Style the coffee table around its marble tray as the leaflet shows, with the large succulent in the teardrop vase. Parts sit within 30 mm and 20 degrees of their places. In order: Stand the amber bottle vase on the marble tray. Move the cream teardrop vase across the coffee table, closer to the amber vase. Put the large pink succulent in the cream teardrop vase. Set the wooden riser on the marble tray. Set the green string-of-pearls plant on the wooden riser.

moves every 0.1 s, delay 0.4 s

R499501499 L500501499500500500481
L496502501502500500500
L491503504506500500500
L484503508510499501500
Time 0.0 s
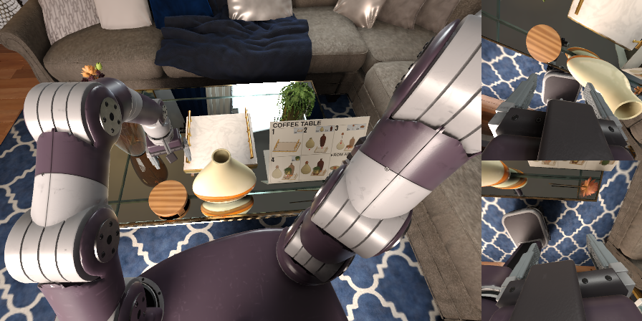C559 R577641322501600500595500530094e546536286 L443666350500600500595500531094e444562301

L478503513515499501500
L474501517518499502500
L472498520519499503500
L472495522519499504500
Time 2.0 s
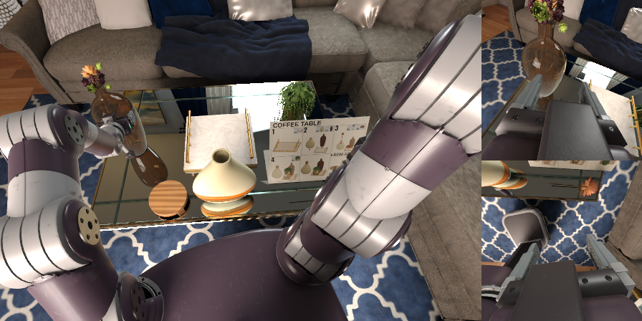C559 R577641322500600500595500530094e546536286 L389654391471542586594497533075e422575303

L483495510511500505500
R501501499 L490497505507500503500
L496500501
hold
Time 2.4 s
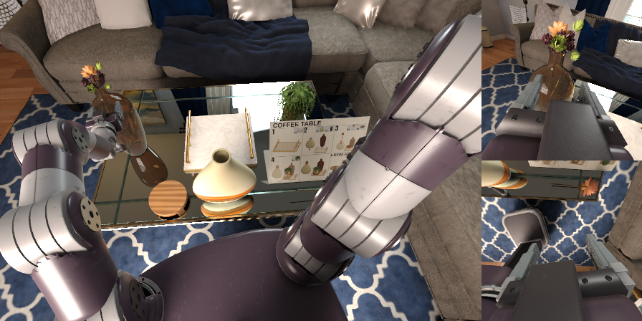C559 R577641322500600500595500530094e547536286 L376651400467516593594499534075e415588307

R500501499
hold
hold
hold
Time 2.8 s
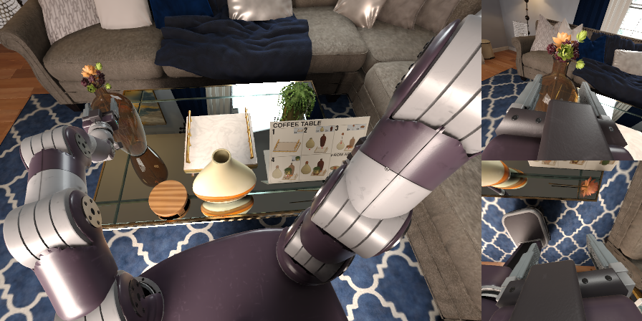C559 R577641322501600500595500530094e547536286 L373649402466507594594500534075e412595308

L500501499
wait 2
L499501501
L497500507
L493500514
L490499521
L488500524
L489499524
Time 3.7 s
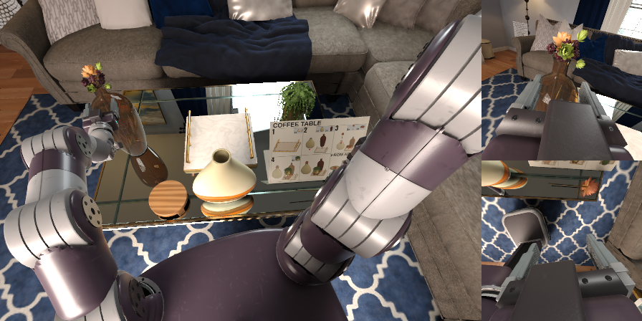C559 R577641322501600499595500530094e547536286 L372650402466507594594500534075e412595308

L490499521
L492499519
L493500518
L494500517
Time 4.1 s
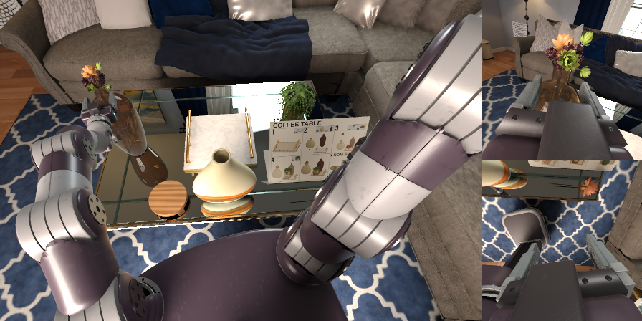C559 R577641322501600500595500530094e547536286 L369649410466507594594500534075e411601310

L495501514
L497500508
hold
hold
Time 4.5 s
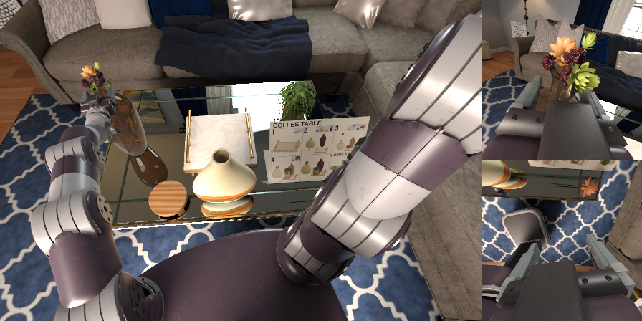C559 R577641322501600500595500530094e547536286 L365649420466507594594500534075e410609313

L500501499500500500460
L499501500500500500460
L499501500500500500460
L500501499500500500490
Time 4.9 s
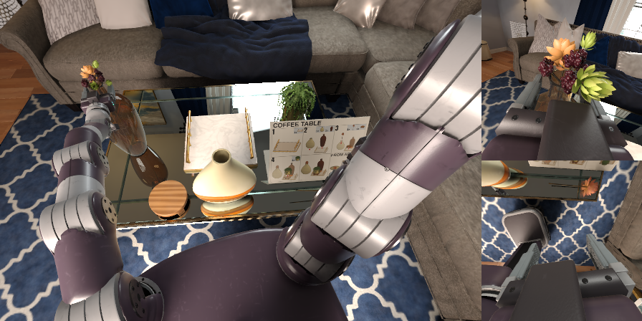C559 R577641322501600499595500530094e547536285 L364649423466507594594500534075e410614314

L500501499501500500490
L499501500500500500490
hold
hold
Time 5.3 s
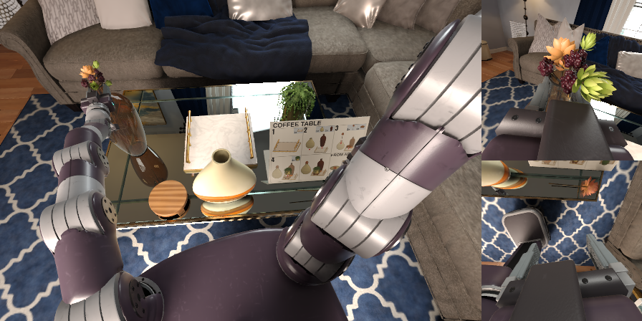C559 R577641322501600499595500530094e547536286 L364649423466507594594500534044e410614314

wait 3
L500496499
L500491499
L500483500
L500475500
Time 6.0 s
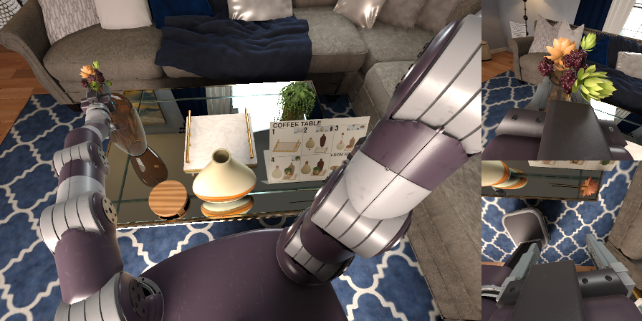C559 R577641322501600499595500530094e546536286 L364649423466507594594500534044e410614314

L500470500
L501473499
L501483499502500501500
hold
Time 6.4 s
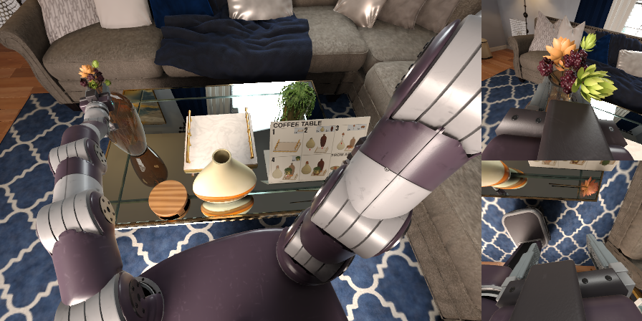C559 R577641321501600499595500530094e547536285 L364647422466509594594500534044e411611313

hold
hold
hold
hold
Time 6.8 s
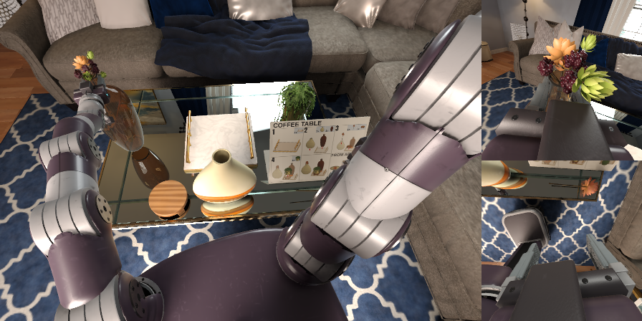C559 R577641321501600499595500530094e547536285 L364639422466508594594500534044e411605313

L501495498
L501494498
L501494498502500501500
hold
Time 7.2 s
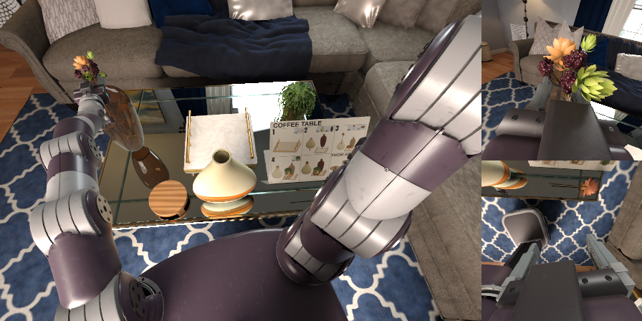C559 R577641321501600499595500530094e547536285 L364640422466508594594500534044e411605312

hold
hold
B503502496
B512507485
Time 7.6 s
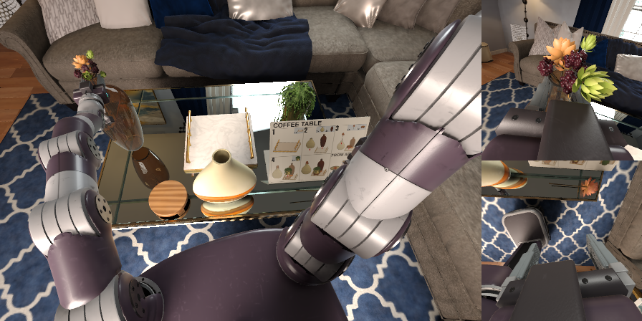C559 R577641321501600499595500530094e547536285 L364639422466507594594500534044e411604312

B523514469
B535520454
B545525442
L500497501 B552528433
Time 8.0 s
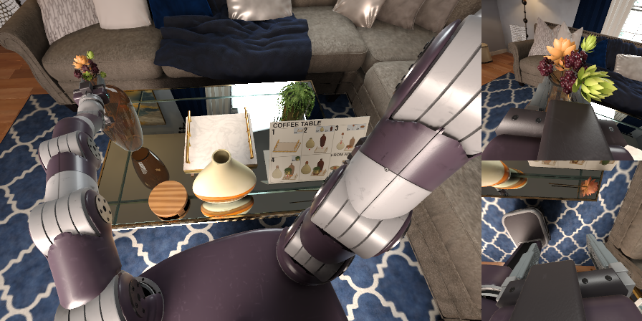C559 R577641322500600500595500530094e547536285 L364638422466507594594500534044e411604312

B556530428
B557530427
B556530428
B551527433
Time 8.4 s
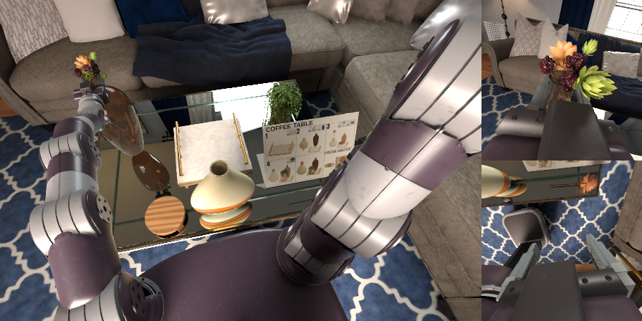C559 R577641322501600499595500530094e548536285 L364638423466506594594501534044e412605309

B544524442
B534519455
B523513470
B511506485
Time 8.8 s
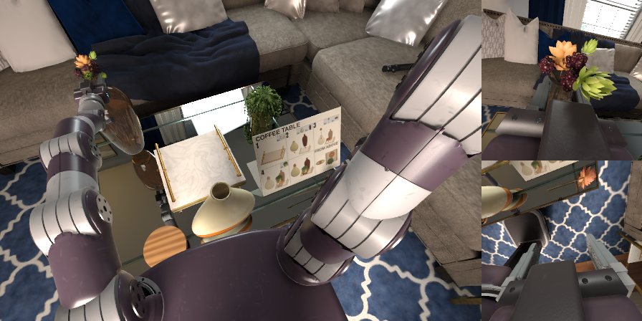C559 R577641321501600499595499530094e547536285 L365639422466507594594500534044e412605312

hold
L502495497500500501500
hold
hold
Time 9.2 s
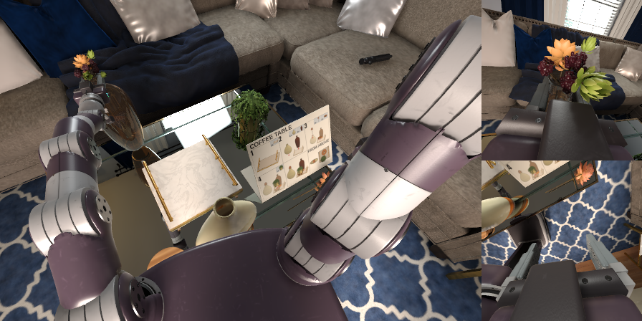C559 R578641321501600499595499530094e548536283 L365639422466507594594499534044e412604311

hold
hold
L501495498
hold
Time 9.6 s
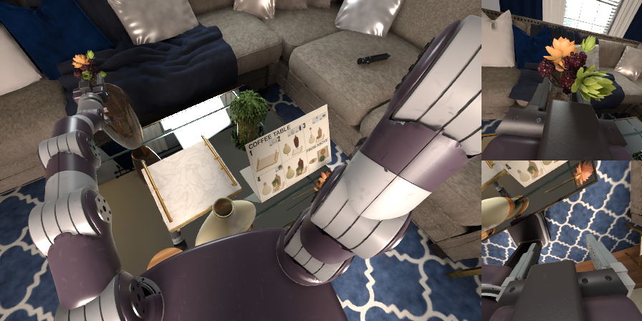C559 R577641321501600500595500530094e547536285 L364638422466508594594500534044e411604313

hold
hold
L511494496
L523492493502502501500
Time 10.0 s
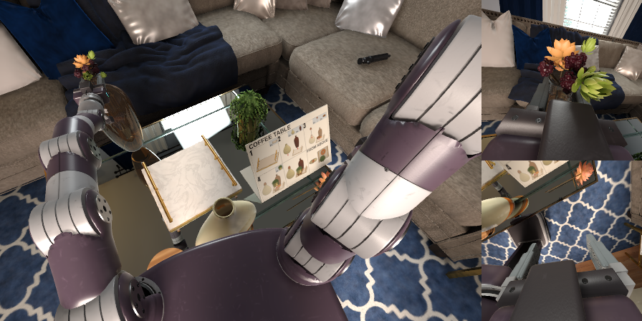C559 R577641321501600499595500530094e547536285 L364639422466507594594500534044e411604312

L538490488501504500500
L547488483500505499500
L553487479500506500500
L555488477500508501500
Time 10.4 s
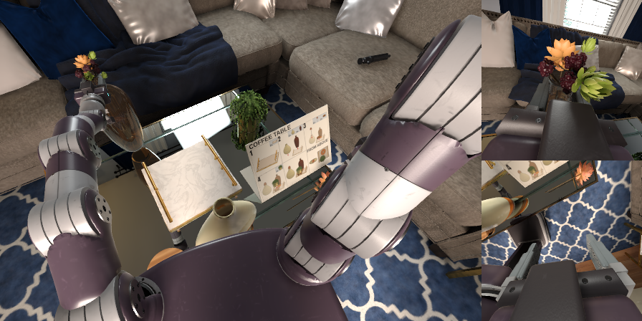C559 R577641321501600499595499530094e547536285 L367638421466506594594501534044e412603312

L554490476501508501500
L554491475501507501500
L554493474501507501500
L554494473501507501500
